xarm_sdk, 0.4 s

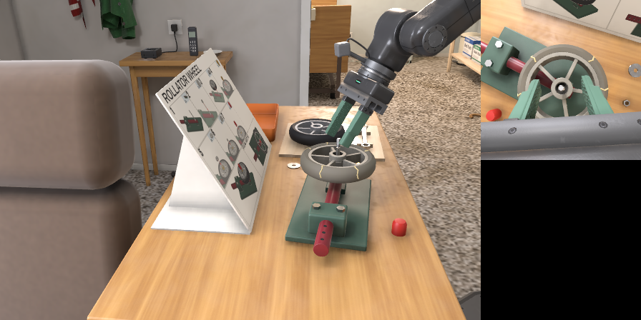R 648 0 138, 51 5 -86, 11 -99 0, 53. Camera 952 790 457, -12 -91 -41, -99 15 -4
arm.set_servo_cartesian([648.3, -0.4, 137.6, 179.8, -30.6, 6.3])
arm.set_gripper_position(406)

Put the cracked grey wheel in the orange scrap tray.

arm.set_servo_cartesian([648.3, -0.2, 106.5, 179.8, -30.7, 6.2])
